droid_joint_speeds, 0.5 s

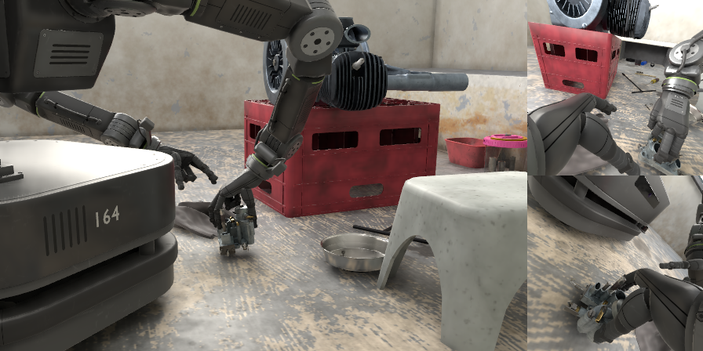R joints 83 33 -135 80 -31 43 64, 422 -158 65, 0 0 -100, -51 86 0, 63, tips 12 0 106, 20 71 106, 5 79 106, -8 36 47, -18 35 42. L joints 53 36 -95 101 6 -20 117, 453 -40 134, -14 -73 -67, -98 19 -1, 81, tips 12 10 103, 20 -85 105, 5 -89 106, -8 -34 56, -18 -33 50. Torso joints 58. Camera -521 -758 409, 85 48 -21, 49 -87 0

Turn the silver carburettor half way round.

[-0.13, -0.20, 0.19, -0.26, -0.43, 0.57, -0.41, 0.41, 0.000, 0.000, 0.000, 0.000, 0.000, 0.000, 0.000, 0.000, 0.000, 0.000, 0.000, 0.000, 0.000, 0.000, 0.000, 0.00, 0.00, 0.00, 0.00, 0.00, 0.00, 0.00, 0.00, 0.000, 0.000, 0.000, 0.000, 0.000, 0.000, 0.000, 0.000, 0.000, 0.000, 0.000, 0.000, 0.000, 0.000, 0.000, 0.000]
